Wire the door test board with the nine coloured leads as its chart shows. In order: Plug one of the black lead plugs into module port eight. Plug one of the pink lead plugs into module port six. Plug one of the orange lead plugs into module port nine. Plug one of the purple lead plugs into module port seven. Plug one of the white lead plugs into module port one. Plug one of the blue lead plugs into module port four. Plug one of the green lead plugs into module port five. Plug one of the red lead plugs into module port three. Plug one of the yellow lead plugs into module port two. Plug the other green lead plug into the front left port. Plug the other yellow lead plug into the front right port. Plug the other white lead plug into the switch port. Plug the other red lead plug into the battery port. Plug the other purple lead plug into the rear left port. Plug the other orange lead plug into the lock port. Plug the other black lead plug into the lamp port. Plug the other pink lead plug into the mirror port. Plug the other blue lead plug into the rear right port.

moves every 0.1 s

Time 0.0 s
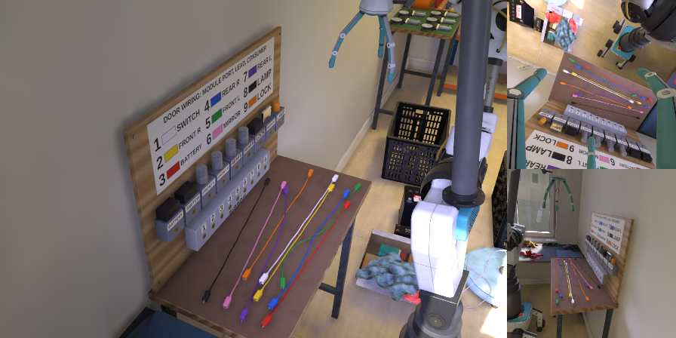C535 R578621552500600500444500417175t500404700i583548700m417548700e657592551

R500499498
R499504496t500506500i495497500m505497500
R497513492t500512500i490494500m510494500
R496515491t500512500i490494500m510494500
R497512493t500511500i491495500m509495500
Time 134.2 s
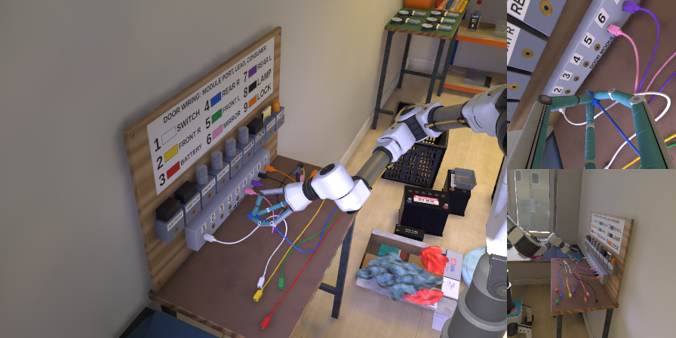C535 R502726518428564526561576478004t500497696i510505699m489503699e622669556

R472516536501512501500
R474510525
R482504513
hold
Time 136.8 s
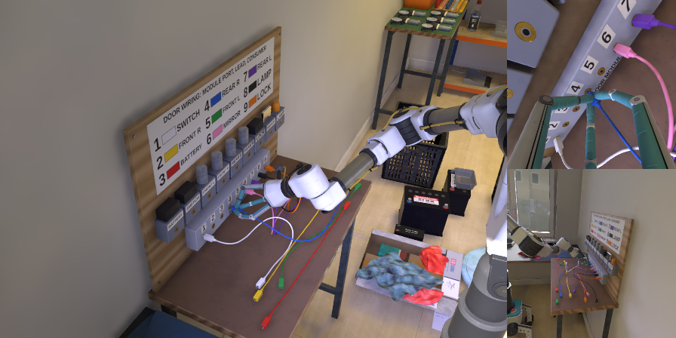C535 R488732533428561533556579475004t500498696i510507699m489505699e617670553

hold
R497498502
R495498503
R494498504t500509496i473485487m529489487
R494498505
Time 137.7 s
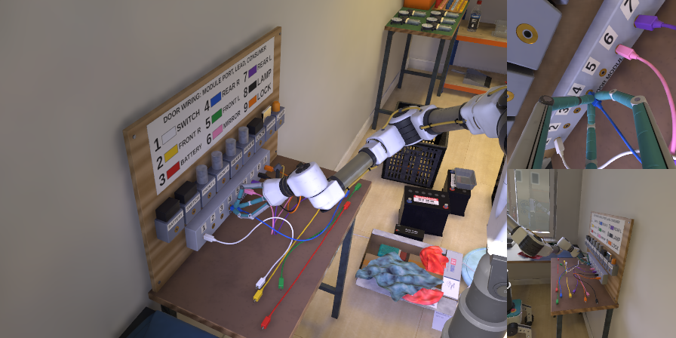C535 R487731534428562533556579475004t500499696i510508699m489506699e617669553

hold
R498499502t500503499i486491495m515494495
R502498500t500499500i500500501m500500501
R507494497500502500500i501500500m499500500
R513490493499503499500i500500499m501500500
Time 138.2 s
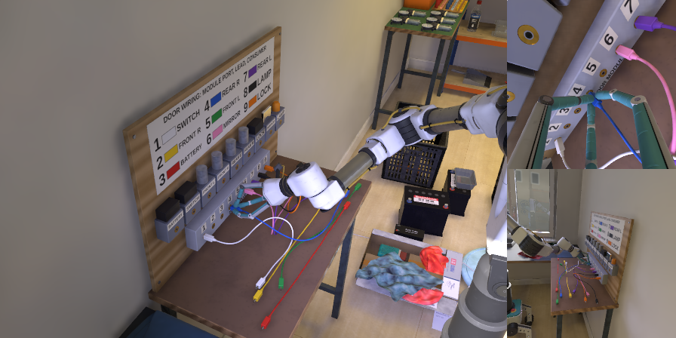C535 R487731534428562533556579475006t500499696i511508700m488506700e617669553

R518489489499504498500t500499500m501500499
R520490486498505498500t500498500i500501499m500501499
R516494489t500496500i503502500m498502499
R509496493499503499500t500491502i503501501
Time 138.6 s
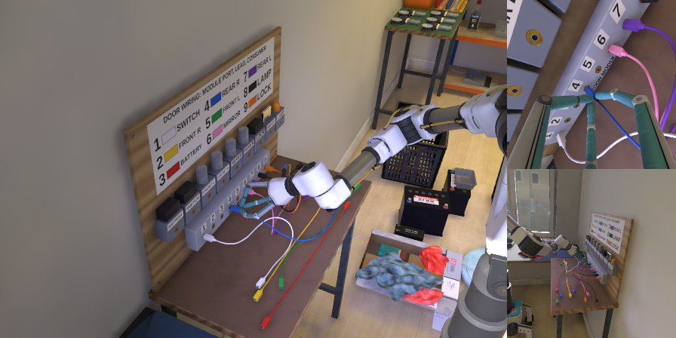C535 R492729531431563535556577471008t500497696i511508699m487507699e618669554

R504498497t500490503m499501501
Rt500492502i500499500
Rt500495502i500499500
hold
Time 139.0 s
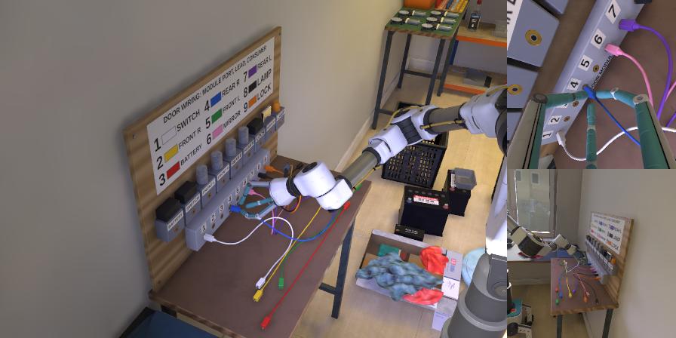C535 R494728531432564536556577470019t500486698i514509700m485508700e618670554

Rt500501501i498498500m503498500
R500499498501500500500t500505500i496497500m505497500
R499500497t500505500i496497500m505497500
R498501497t500505500i496497500m505497500
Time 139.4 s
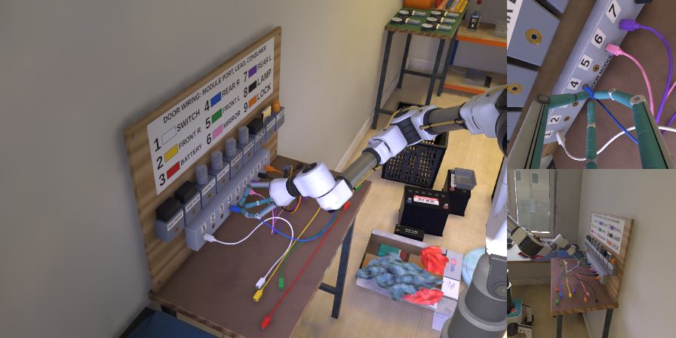C535 R494729530432564536556577470011t500489700i511506700m490506700e618670554

R497502498t500505500i495498500m505497500
R497504500t500505500i495498500m505497500
R497505501t500505500i495498500m505497500
R498505501t500504500i496497500
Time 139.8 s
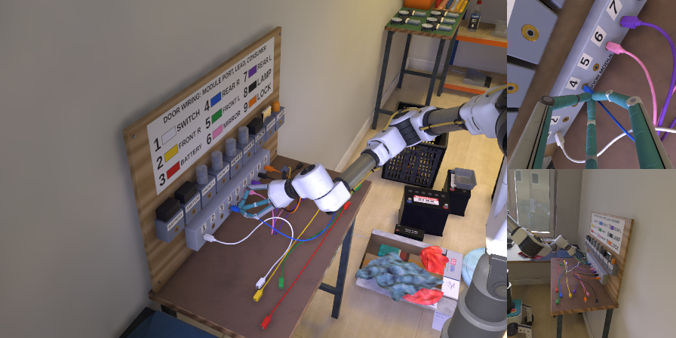C535 R492730531432564536556577470000t500494700i506504700m495503701e617670553

R498504501t500506498i494496497m508496497
R498503501t500507497i493496497m509495496
R497502501t500520491i477486488m525486487
R496501501t500533483i461477475m540476474
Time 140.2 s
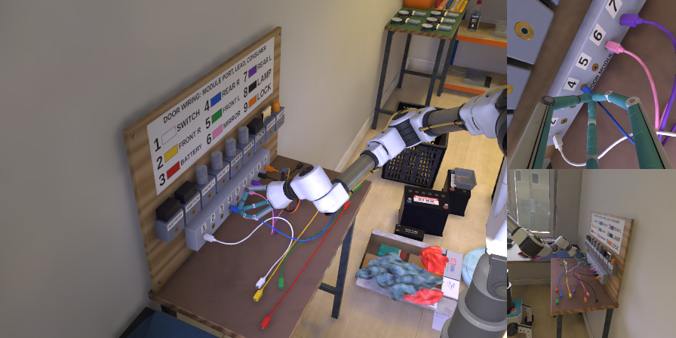C535 R492732531432564536556577470000t500497699i504503699m497504700e617671552

R496499501t500540478i452472466m549470464
R495497503
R494496504500500500500
R493495506t500536480
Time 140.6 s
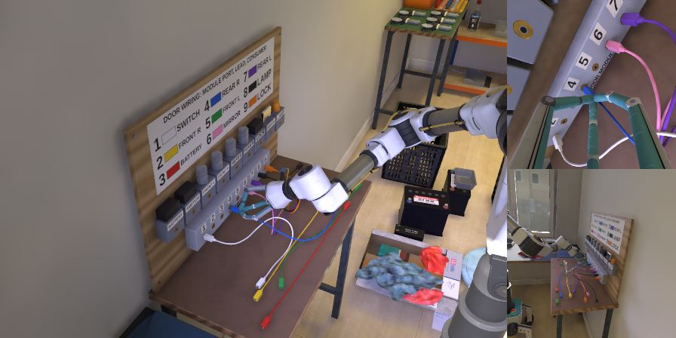C535 R491732531432564536557577470000t500500697i504505699m497506700e616671552

R492494507
R491494508m548468464
R490495508t500534481
R491497507
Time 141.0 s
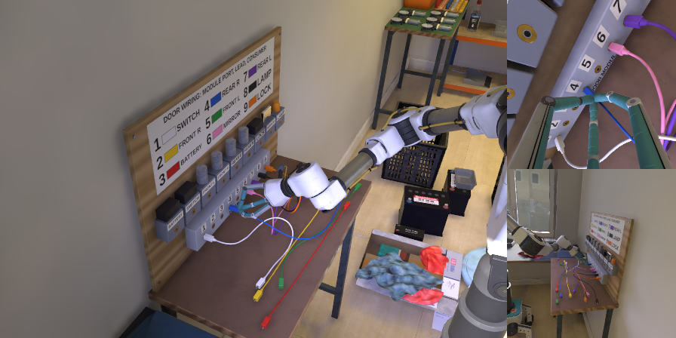C535 R490731532432565535557576470000t500501696i504506699m498507700e616670552

hold
R491497507
Rt500533482
R492497507
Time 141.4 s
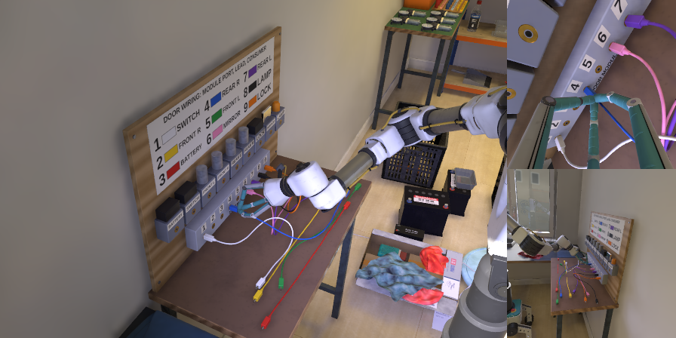C535 R490730532433565535558576470000t500502696i504507699m497507700e615670552

hold
Ri453468466
hold
R493498507t500532483m547467465
R497497505t500520489i465475477m535474476
R502496502t500498499i490490493m509489492
R508488498501501500500t500482504i510501500m490500499
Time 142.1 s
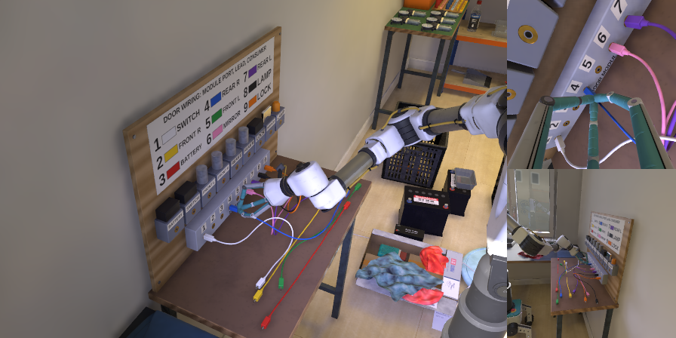C535 R490730532433565535558576470000t500500696i504506699m496507699e615670553

R517479494500502500500t500482504i512503501m487502500
R534472492499507499500
R551471495499512499500m494503501
R563475502499518499500t500499500m499501500
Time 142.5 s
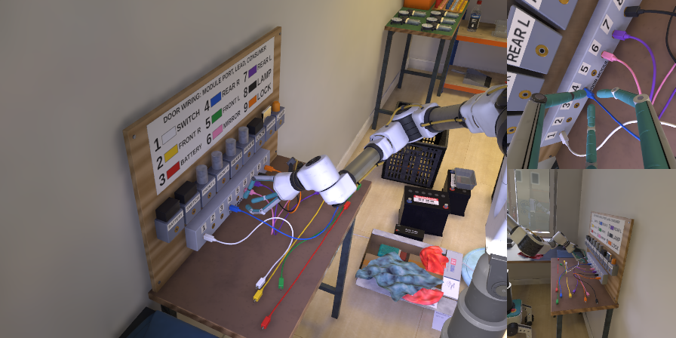C535 R498724531435566538556576466023t500483700i515509700m484509699e619668555

R567482510500522499500
R564488517499525499500
R560495521499526499500
R556498524499527499500
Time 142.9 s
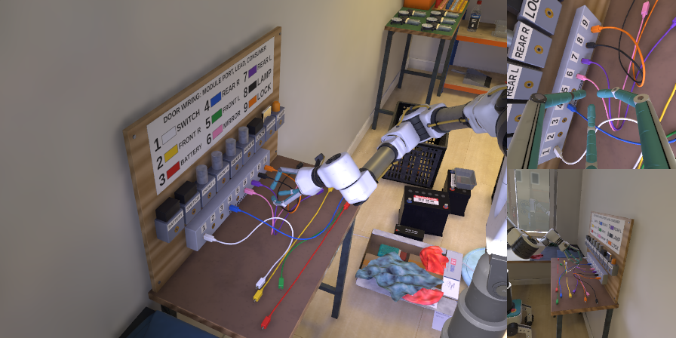C535 R521720538448567553545574451023t500482700i516509700m484509699e626670557

R554500525500527499500
R553500525500527498500
R552500526500527498500
R552501526499527499500
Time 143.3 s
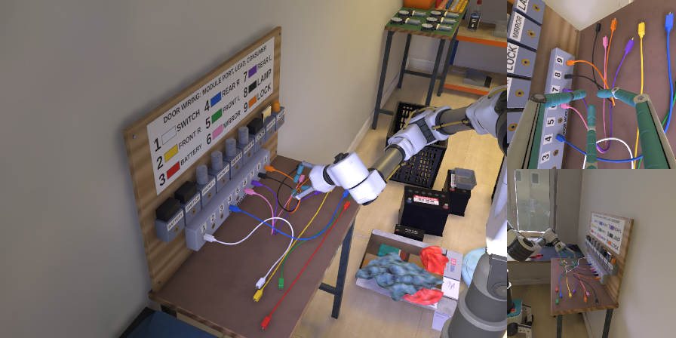C535 R538720547466568565531573439023t500482700i516509700m484509699e631672557

R552501526499527499500
R550501525499526499500e518499505
R546501523499524499500e507476518
R545500523499524499500e497450530
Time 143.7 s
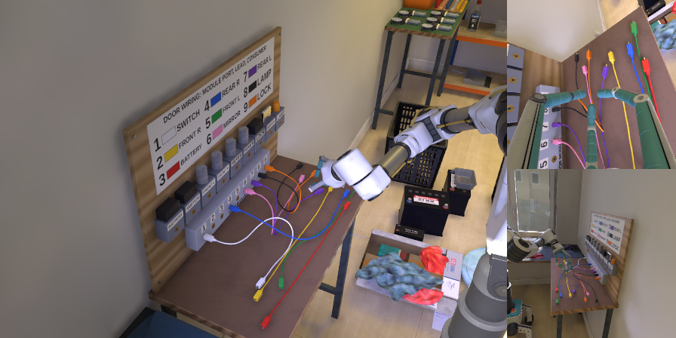C535 R555721555485569570514572432023t500482700i516509700m484509699e637672559

R547500526499525499500e494436535
R551500528499526499500e500439531
R554501529499527500500e509449525
R554501529499527500500e517462519
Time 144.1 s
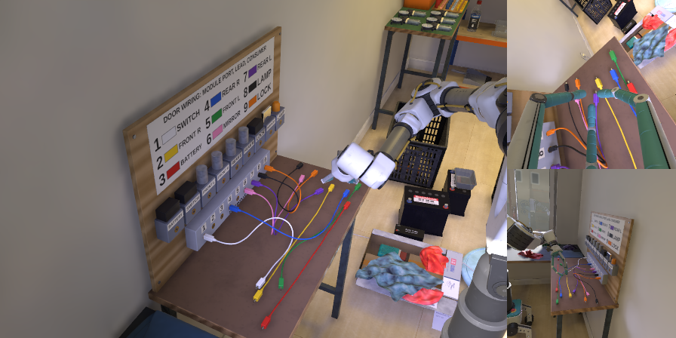C535 R571722564504570572495572430023t500482700i516509700m484509699e636654568

R554501529498528500500e524471515
R553501529498528500500e529478512
R552501529498527500500
R550503528498526500500
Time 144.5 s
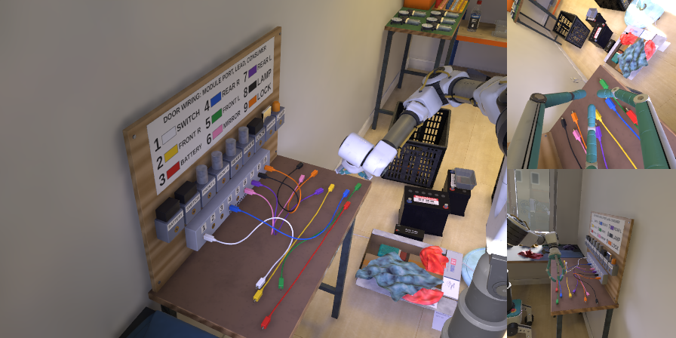C535 R589723573524571566475570434023t500482700i516509700m484509699e643646572

R548507527499525500500
R538512521499521500500
R525518514500516500500
R512516506
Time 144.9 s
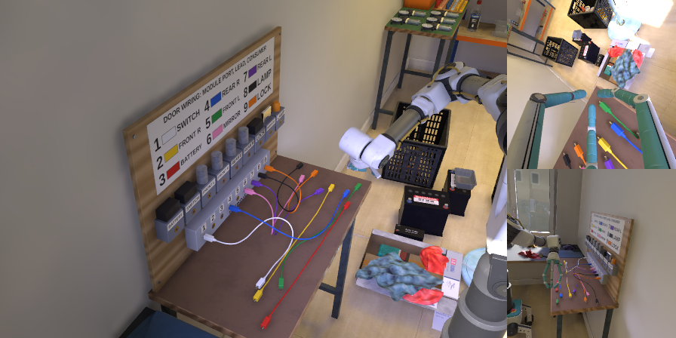C535 R601727579538572558461570440023t500482700i516509700m484509699e651643574

R505512501
R502504499500502500500
R501501499
hold
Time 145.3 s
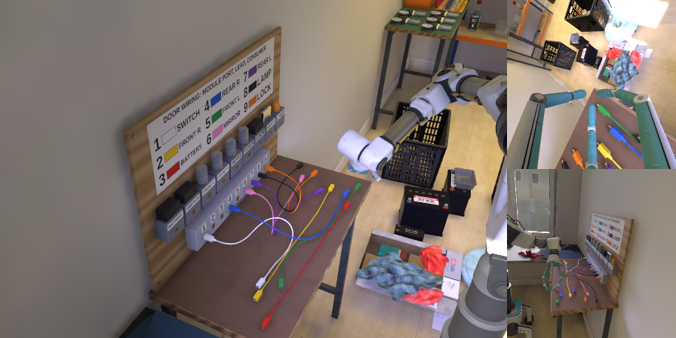C535 R602729579539572557459570441023t500482700i516509700m484509699e651644573

hold
R499500499
R495509502
R490520505
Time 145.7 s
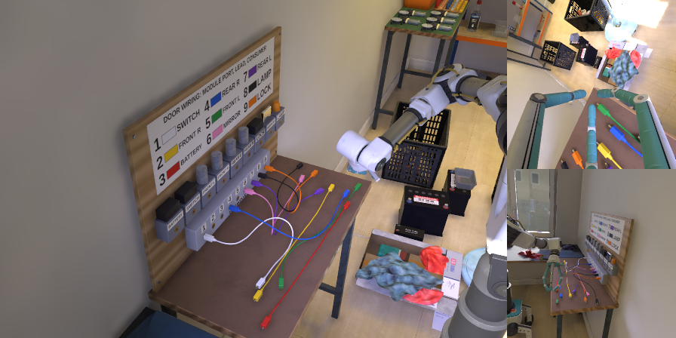C535 R601730579540572557459569441023t500482700i516509700m484509699e650645573

R484531509500499500500
R481538511
R483538510
R487535507
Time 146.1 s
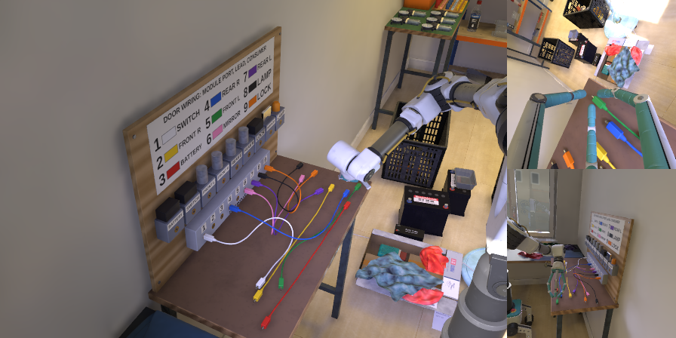C535 R596742583540572557460570441023t500482700i516509700m484509699e645650571

R491528504
R496521502t500503500i497498500m502499500
R498513500t500506500i495497500m504498500
hold
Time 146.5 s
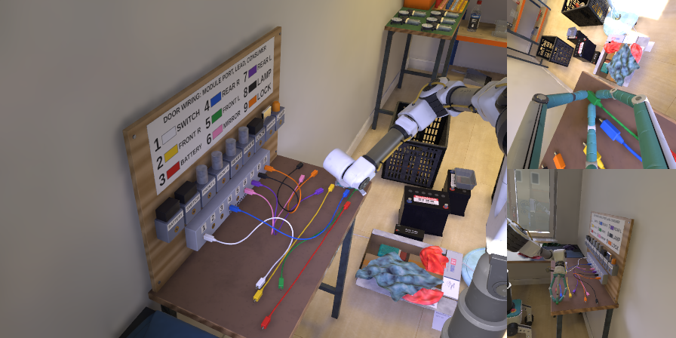C535 R594749584539572557460570441016t500487700i512507700m487508699e642654569

R500503499t500506500i495497500m504498500
R500502499500500500500t500506500i499500500m500501501
Rt500502499i497500499m501500500
Rt500508496i488495495m510495496
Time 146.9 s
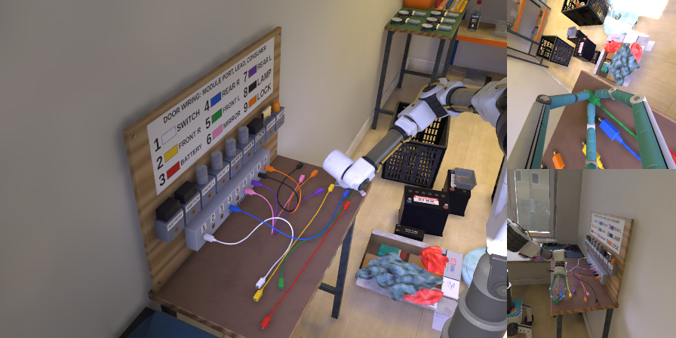C535 R594749584539572558460570441012t500489700i512505700m488506699e642655569

R501501499t500516493i478489491m519490492
Rt500521491i472487487m525487488
Rm524488489
Rm525489489
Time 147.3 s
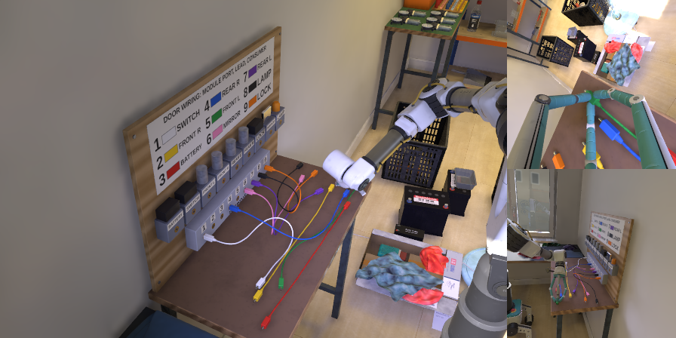C535 R594749584540571558460570441007t500493697i510504699m489504698e642655569

Rt500516494
Rt500515495m526489488
R500499499
R498490499499498500500e501492503
R493477500499496500500e501487505
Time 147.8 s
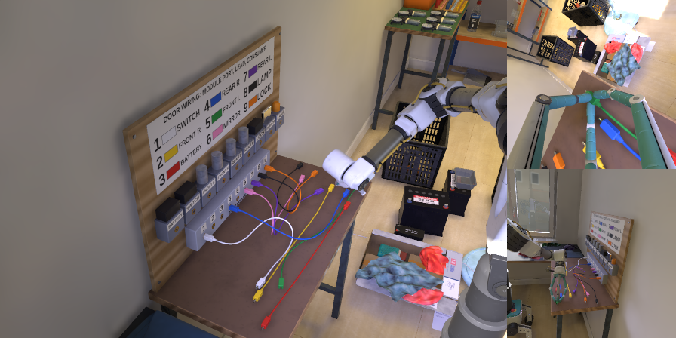C535 R594749584540571558460570441006t500494697i510504699m489505698e642654569

R483460502500492500500i472488487m527489488e501482507
R474447503501489500500t500506498i479492491m520493492e499479508
R465443500501484500500t500506499
R460446496502480500500i478492491
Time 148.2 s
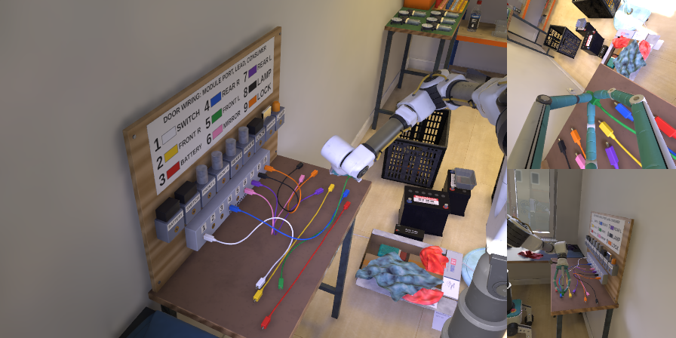C535 R586736586533572562466570437006t500494697i510504699m489505699e641649571

R459457488502477499500m521494492
R460468481502475499500
R462479476502474499500
R464486473502474500500
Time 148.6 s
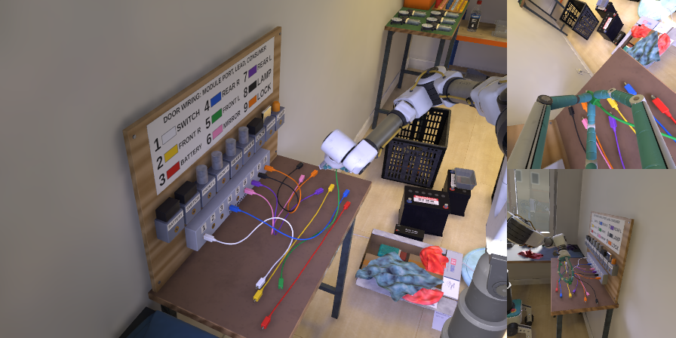C535 R571724581514570570486571431007t500494698i511505699m489506699e638646572

R465490472502474500500i477493491
R465491472502474500500
R464491472502474501500
R465491472502474501500t500506498m522494491
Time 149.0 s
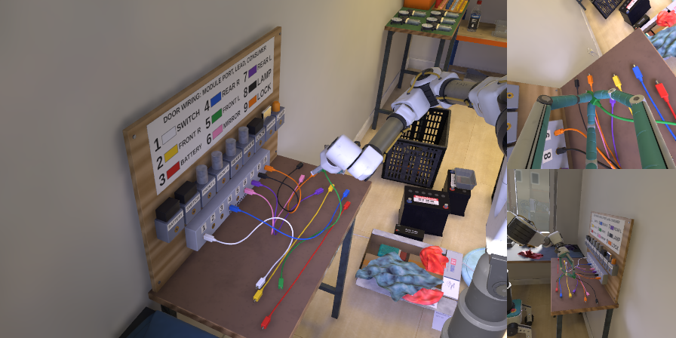C535 R558721573494569572505573431007t500495698i511505699m489506699e634647571

R465492472502474501500
R465492473502474501500e494495500
R465492473502474501500t500505499i476493490m522493491e495493501
R465491473502474501500
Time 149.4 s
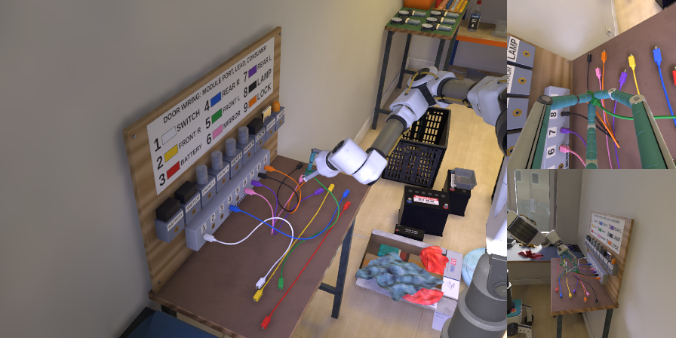C535 R546719565474567569523574437007t500495698i511505699m490506699e632646570

R465491473502474501500
R465492474502474501500
R463495473502474501500t500504498i475494489m523493490
R462500472502474501500
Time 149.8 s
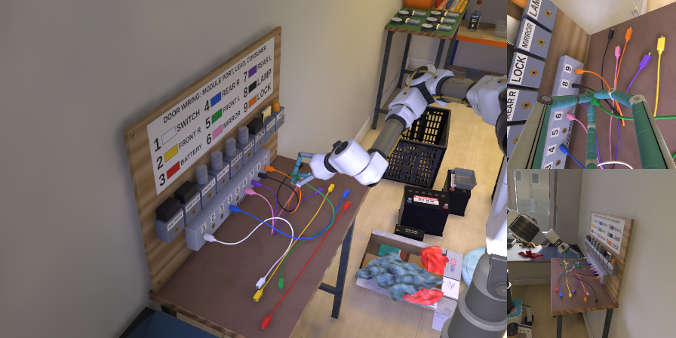C535 R533717556456566561539575447007t500494698i511505699m490506699e630644570

R459507469501474502500
R456515467501474502500
R452523467501475502500
R449529469501476502500i473493489m525493489
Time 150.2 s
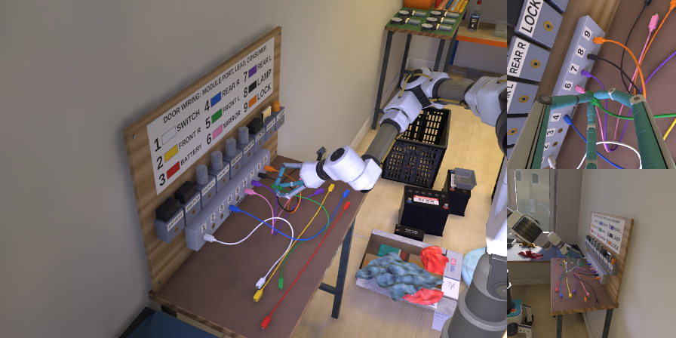C535 R518722546440564548550577460007t500494698i511505699m490506699e626646569

R447530476501479501500t500507498i470492487m528492488e475509488
R448528484500483501500t500509497i468491485m530490486e475507488
R455519495500489501500t500510497m531490486
R465511503t500509497i469492486m529491487
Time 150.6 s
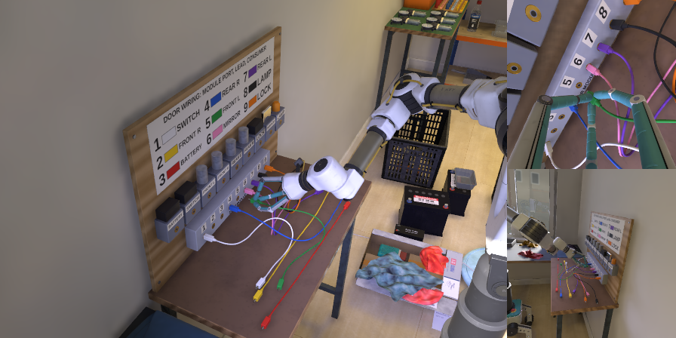C535 R502731541432563537556578470006t500496697i510505699m490506699e618649565

R478505505t500508497
Rt500501500i476496491m522495491
hold
Ri475495490m524493490
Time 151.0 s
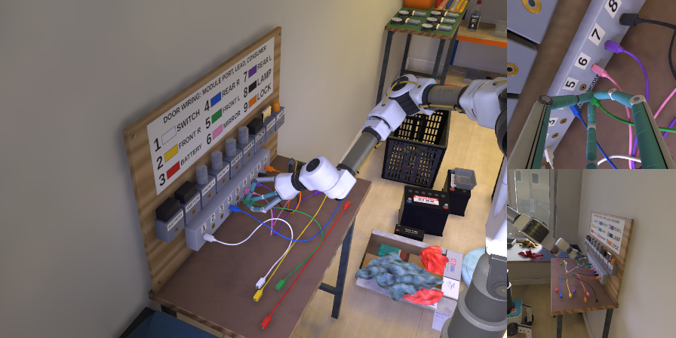C535 R498732542431563536556578471007t500495698i510506699m489507699e615649564

Ri474493489
Rt500503499
hold
R499499500501501502500
R498499500502502503500
R498499500502502503500
